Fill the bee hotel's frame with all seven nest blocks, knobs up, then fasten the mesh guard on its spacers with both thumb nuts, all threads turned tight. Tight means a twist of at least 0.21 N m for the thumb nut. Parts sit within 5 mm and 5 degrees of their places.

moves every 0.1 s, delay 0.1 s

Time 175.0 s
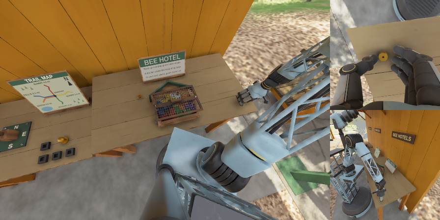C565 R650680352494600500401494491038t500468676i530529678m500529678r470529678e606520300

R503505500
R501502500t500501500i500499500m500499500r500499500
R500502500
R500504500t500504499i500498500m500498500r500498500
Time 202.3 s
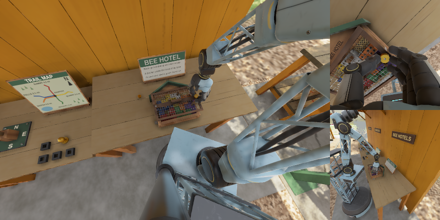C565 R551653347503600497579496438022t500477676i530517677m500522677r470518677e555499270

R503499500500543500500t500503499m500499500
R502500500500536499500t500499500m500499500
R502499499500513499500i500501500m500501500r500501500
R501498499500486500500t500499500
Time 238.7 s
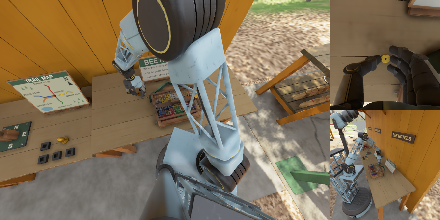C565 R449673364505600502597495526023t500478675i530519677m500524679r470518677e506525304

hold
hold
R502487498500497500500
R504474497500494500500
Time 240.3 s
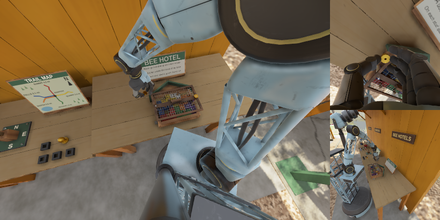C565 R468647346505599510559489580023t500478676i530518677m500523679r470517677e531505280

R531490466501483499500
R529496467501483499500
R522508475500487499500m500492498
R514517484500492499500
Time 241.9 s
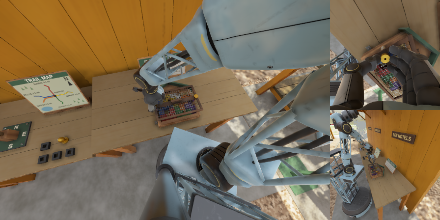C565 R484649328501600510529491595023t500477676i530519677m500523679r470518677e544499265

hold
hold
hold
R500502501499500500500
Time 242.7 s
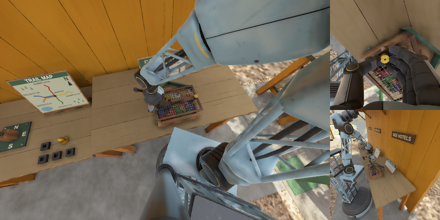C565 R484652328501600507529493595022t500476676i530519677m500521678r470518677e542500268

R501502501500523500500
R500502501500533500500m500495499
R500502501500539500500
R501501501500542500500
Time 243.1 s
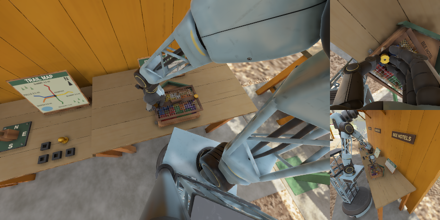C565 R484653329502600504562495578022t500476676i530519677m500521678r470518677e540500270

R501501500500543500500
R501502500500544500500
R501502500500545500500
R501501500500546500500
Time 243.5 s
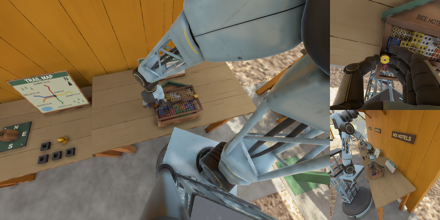C565 R484653329504600502594496535022t500476676i530519677m500521678r470518677e539501270

R501501500500546500500
R500502499500543500500t500503499m500497499
R500501499500537500500t500501500m500499500
R501501499500522499500t500499500m500501500
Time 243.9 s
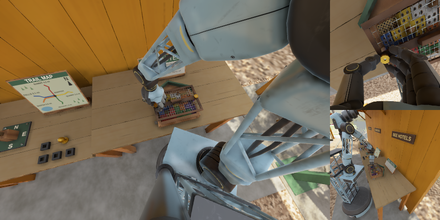C565 R484653329504600499595496471022t500476676i530519677m500522679r470518677e537501270

R501500499500497499500i500501500r500501500
R500499500500475500500t500499500i500502500m500501500r500502500
R500498500500461500500t500499500i500503500m500501500r500503500
R500498500500456500500t500495500i500505500m500504500r500505500
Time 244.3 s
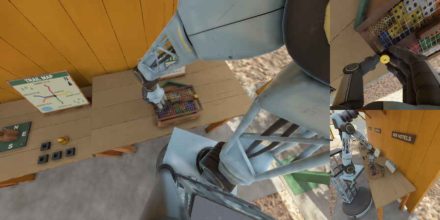C565 R484653329505600499597495476025t500475676i530520677m500523679r470519677e537501270

R500498500500455500500t500492500i500508501m500507500r500509501
R501498500500455500500i500508501r500509501
R501499500500456500500m500504499
R500499500500457500500r500504500
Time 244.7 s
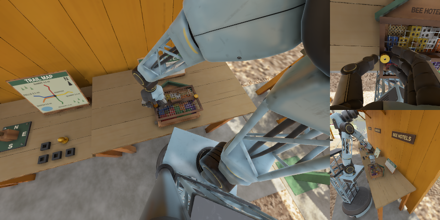C565 R485652329504600503591495541038t500468676i530528678m500529679r470527678e539500269

R500499500500457500500t500500499i500502500r500502500
R500499499500458500500
R500499500500459500500
R500499501500460500500
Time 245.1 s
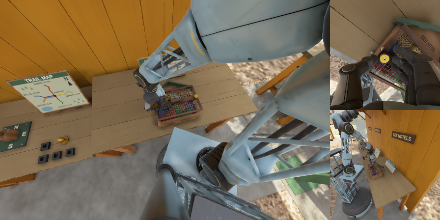C565 R484652329502600505549495587040t500467676i530530678m500530678r470530678e542500269

R500500500500460500500
R501500499500460500500
R501500500500461499500
R500500500500462499500
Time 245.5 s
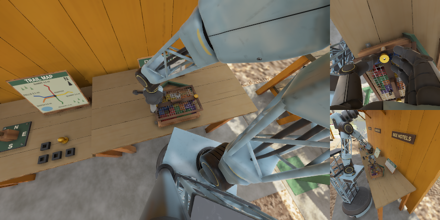C565 R484651329499600506492494599040t500468676i530531678m500530678r470530678e544499269

R500500500499462500500
R500500500499462500500
R500500500500462500500
R500500500500462500500
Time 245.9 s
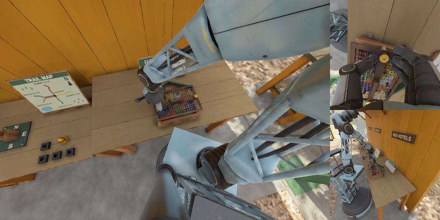C565 R484651329497600505446494584040t500468676i530531678m500530678r470530678e545500269

R501500499500461500500
R501500500500461500500
R500500500500461500500
R500500500499461500500
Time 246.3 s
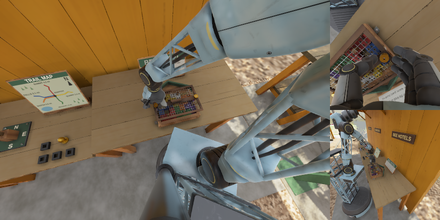C565 R484651329495600503409494541040t500468676i530531678m500530678r470530678e546500271

R500500500499460500500i500499500m500499500
R500500500500460500500t500501500m500499500
R500500500500460500500t500504500i500498500m500498500r500498500
R500500500500459500500t500502500i500498500
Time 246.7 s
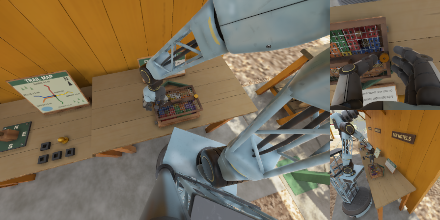C565 R484651329494600499402494483039t500468676i530530678m500530678r470530678e548500273

R500500500500457500500r500499500
R500501500500456500500
R500501500500455500500r500499500
R501502500500454500500
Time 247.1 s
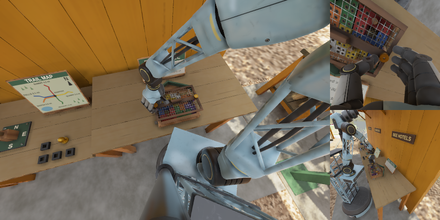C565 R484652329496600496430494428036t500470676i530528678m500528678r470529678e549501278

R500501500500454500500t500503500i500496500m500497500r500497500e502503509
R500501500500453500500t500504500i500495500m500496500r500496500
R500501500500454500500t500504500i500495500m500496500r500496500
R501502501500460500500t500504500i500495500m500496500r500496500
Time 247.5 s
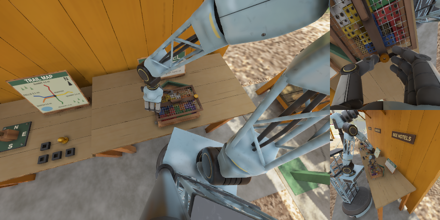C565 R484652328499600495492495400032t500472676i530526678m500526678r470526678e551502282

R500501500500471500500t500504500i500496500m500496500r500496500
R500501500500485500500t500504500m500496500r500496500
Rt500502500m500499500r500499500
Rt500504498i500498499m500498499r500499499
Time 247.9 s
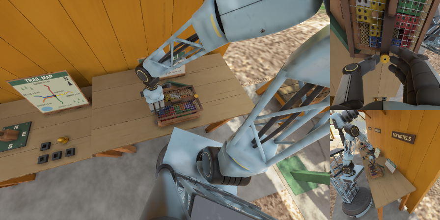C565 R484653329501600495535495407024t500475676i530521678m500523678r470522678e553503285

Rt500506498i500497499m500497499r500499499
R500500499500506500500
R501499499500518500500t500506498i500497499m500495499r500498500
R501499499500530500500
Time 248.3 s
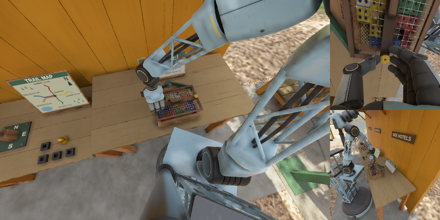C565 R484653329501600495532495406023t500477675i530518677m500523678r470520677e552503285

R500499499500540500500
R501499499500546500500
R501499499500548500500
R500499499500548500500
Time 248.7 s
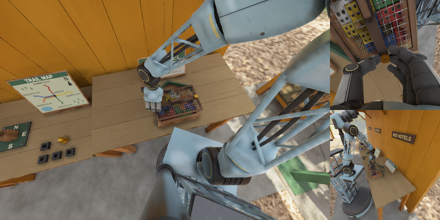C565 R485653329498600495471495405022t500477675i530517677m500522678r470519677e550502280

R500500499500547500500
R500499498500546500500
R500499498500545500500
R499500499500544500500
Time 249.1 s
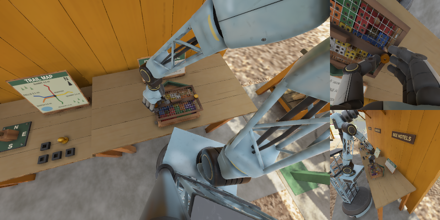C565 R485653329495600497417494444022t500476675i530517677m500522678r470519677e548501276

R499499499500543500500
R499499499501542500500
R499500499501541500500t500507498
R499500499500540500500
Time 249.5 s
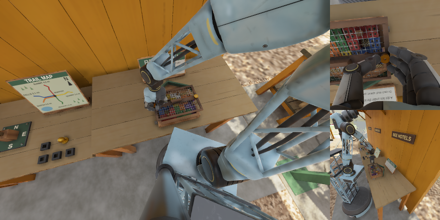C565 R485653329494600500400494496022t500476675i530517677m500522678r470519677e547500274

R499499500500540500500
R499499500500540500500
R499499499500540501500
R499500500501540501500
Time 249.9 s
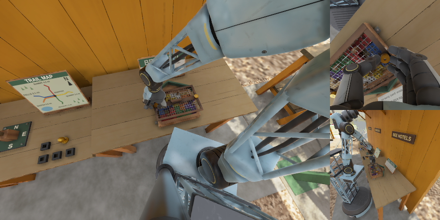C565 R485653329495600503415495552022t500477675i530517677m500522678r470519677e545500272

R499499500501540500500
R498499500500540500500i500499500m500495498r500499500
R499500501500540500500
R499499501500540500500
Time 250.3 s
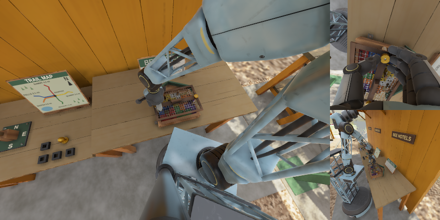C565 R485653328497600505457494590022t500477675i530516677m500522678r470518677e544500270

R499499501501540500500
R499500501501540500500
R499499501500541500500
R500499501500541500500
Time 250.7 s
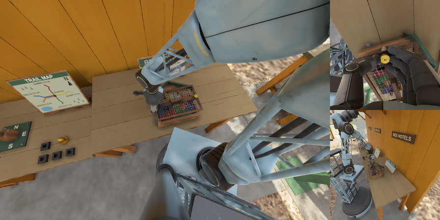C565 R485653329501600506515494599022t500477675i530516677m500522678r470518677e542500270

R500500501501541500500
R500499501501542500500
R500499501500543500500
R501500502500543500500
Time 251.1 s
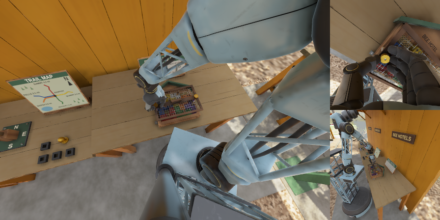C565 R485653328503600504568495573022t500477675i530516677m500522678r470518677e540500270

R501500501501544500500
R501500501501545500500
R501500501500546500500m500495499
R501500500500546500500t500506498
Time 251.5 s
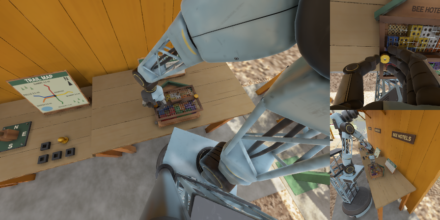C565 R484653329505600501599495509022t500477675i530516677m500522678r470518677e537501270

R501499500500543500500t500503499m500498499
R501499500500537500500t500499500m500500499
R502499500500518500500i500501500m500501500r500501500
R501499500500491500500
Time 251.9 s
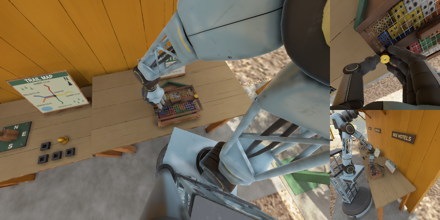C565 R484653328504600498590495457023t500476675i530516677m500522678r470518677e536501270

R501498500500470500500t500499500i500502500m500501500r500502500
R501498500500459500500i500503500m500502500r500503500
R500498500500454500500t500495500i500507500m500506500r500507500
R500498500500454500500t500492500i500511501m500508500r500510501
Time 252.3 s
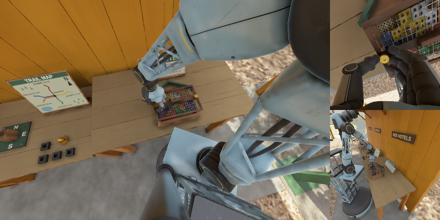C565 R485652329505600500599495488027t500474676i530517677m500523678r470519677e537501270

R500499500500455500500t500492500i500511501m500505500r500509501
R500499499500456500500t500496500m500503500
R500498500500457500500t500499500
R501498500500458500500t500501500
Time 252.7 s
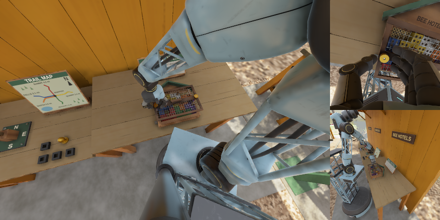C565 R485652329504600503585495553041t500466676i530529677m500530678r470529678e540500269

R501499500500459500500r500501500
R500500500500459500500
R499500500500460500500
R500500500500460500500
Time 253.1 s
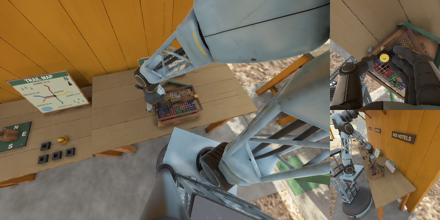C565 R485651329501600506531494595040t500467676i530530678m500530678r470530678e542500268

R501500500500461500500
R500500500500461500500
R500500500499462500500
R501500500499462500500
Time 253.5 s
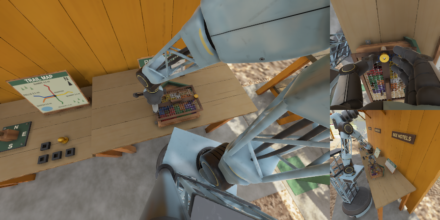C565 R484651329498600506481494598040t500467676i530530678m500530678r470530678e544499268

R500500500500462500500
R500500499500462500500
R500500499500462500500
R501500500500461500500
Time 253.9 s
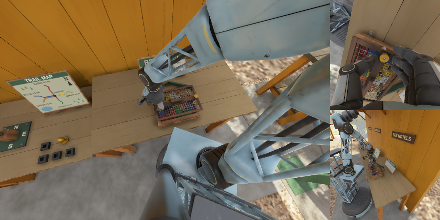C565 R484651329495600504427494568040t500467676i530530678m500530678r470530678e546499270

R500500500500461500500
R500499500500461500500e500500503
R500500500500460499500
R500500500500460500500t500502500i500499500m500499500r500498500
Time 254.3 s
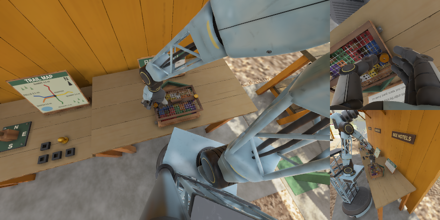C565 R484651329494600501401494516040t500467676i530530678m500530678r470530678e546500271

R500500500500460500500i500500501m500499500r500499500
R501499500500460500500t500505499i500499500m500498500r500498500
R500500500500458500500t500502500i500499500
R500501500500457500500t500503500
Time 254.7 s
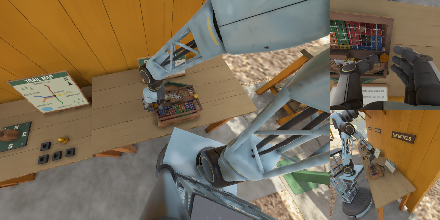C565 R484652328494600499407494465038t500469676i530530678m500530678r470529678e547500273

R500501500500456500500t500499500i500499500
R500501500500455499500t500499500
R500502500500454499500t500501500
R500502500500453500500t500504500i500496500m500496500r500496500
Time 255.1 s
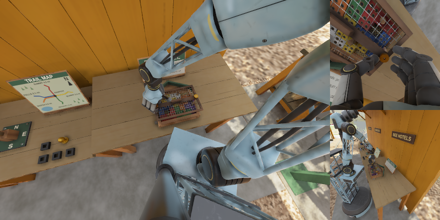C565 R484652328497600496447495415035t500470676i530529678m500529678r470528678e548501277

R501501500500452500500
R501501500500456500500t500504500i500496500m500496500r500496500
R500502501500463500500t500499500i500496500m500496500r500496500e502503507
R500501500500475500500t500499500i500496500m500496500r500496500
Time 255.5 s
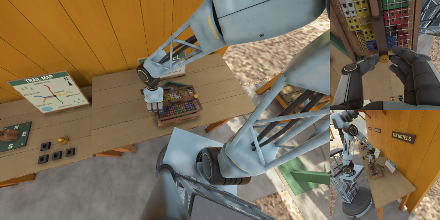C565 R485653328500600495513495401029t500473676i530525678m500525678r470525678e550502282

R500500499500489500500i500496500m500496500r500496500
Rt500504499i500501500m500501500r500501500
Rt500502500i500499500m500499500r500499500
Rt500505500i500499500
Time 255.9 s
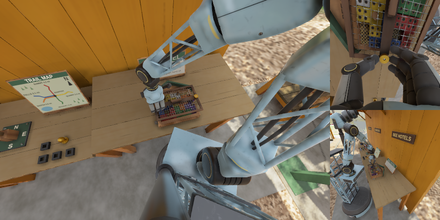C565 R485653328501600496535495407026t500473676i530522678m500522678r470522678e551503283

R500500500500509500500t500501500i500499500m500499500r500499500
R500499500500521500500t500503499i500499500m500499500r500499500
R500499500500534500500t500505498i500498499m500497499r500498499
R500500499500543500500t500506498r500497499
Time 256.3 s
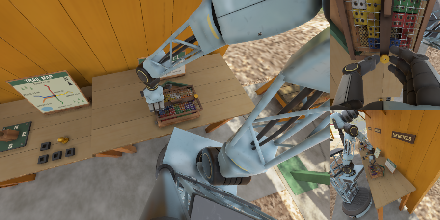C565 R485653328501600495521495402025t500474676i530521678m500522678r470521678e550502282

R501500499500547500500t500507498i500497499m500495499r500497499
R501499499500547500500
R500500499500546500500
R500500499500545500500r500499500
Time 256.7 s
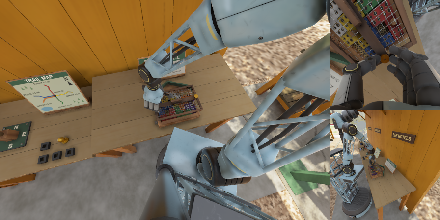C565 R485653329497600496449495414023t500476675i530518677m500522678r470518677e548501278

R500500499500545500500i500499500m500495498
R500500499500544500500r500499500
R500500500500542500500i500499500
R500500499500541500500
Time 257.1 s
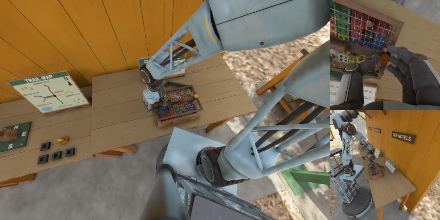C565 R485653329495600498410495456023t500476675i530517677m500522678r470517677e547501275

R500500499501540500500m500494499
R500500500501540500500
R500499500500540500500
R500500500500539500500r500499500
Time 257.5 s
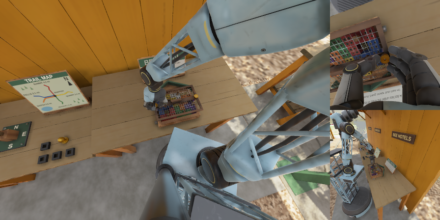C565 R485653329495600501401494514023t500476675i530517677m500522678r470517677e546500272

R499500500500539500500
R500500500500539500500i500499500m500494498
R500500500500539500500t500507498
R500500500501538500500
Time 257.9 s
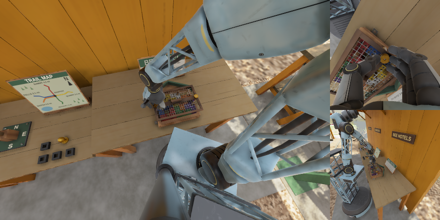C565 R485653329496600504430495571023t500476675i530517677m500522678r470516677e544500270

R500500500501539500500
R500500501500539500500m500493498
R500500501500539500500
R500500501500540500500
